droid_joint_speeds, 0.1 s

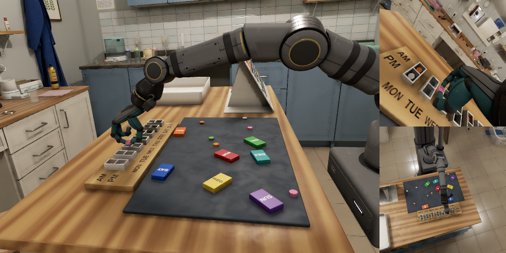R joints -10 56 -25 53 28 39 -11, 703 -2 49, -1 1 -100, 100 -5 -1, 5, tips 14 25 91, 15 49 91, 5 36 58. Torso joints 504. Base. Camera 417 627 332, 17 -92 -34, -98 -16 -6

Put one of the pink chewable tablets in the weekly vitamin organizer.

[0.03, 0.11, 0.00, -0.15, -0.01, 0.04, 0.04, 0.97, 0.000, 0.000, 0.000, 0.000, 0.000, 0.000, 0.000, 0.000, 0.000, 0.000, 0.000, 0.000, 0.00]
